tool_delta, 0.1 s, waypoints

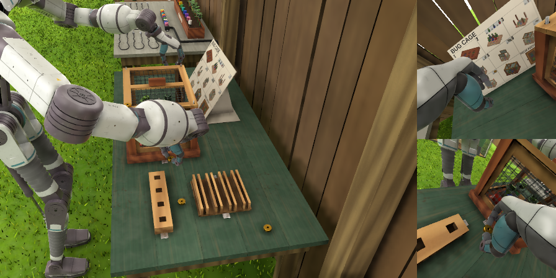R -115 887 1103, 0 100 1, -65 0 76, 11, tips 25 35 133, 27 78 135, 9 55 82. L -164 764 1744, 1 100 0, -98 1 -20, 34, tips 21 -31 153, 34 -85 155, 9 -85 155. Base. Camera 939, 2 58 82, 100 -3 0

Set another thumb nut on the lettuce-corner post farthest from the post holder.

R500508401499500500496t500501499i501496499m500500501 L500501500500500502501t500500500m500501499 B499500500
